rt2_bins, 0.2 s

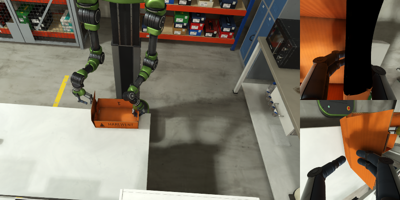R 422 -242 977, 10 46 -88, -4 89 46, 26, tips 0 -18 141, 12 23 144, -12 25 144. L 401 142 822, 4 2 -100, -1 100 2, 6, tips 0 10 143, 12 -13 144, -12 -12 145. Base. Camera 1489 194 2354, -63 2 -77, -4 100 5

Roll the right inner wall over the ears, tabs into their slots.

0 128 147 119 124 128 129 153 128 119 131 128 135 130 128 133 130 128 128 128 128 128 128 255 128 128 128 128 128 128 128 128 128 128 128 128
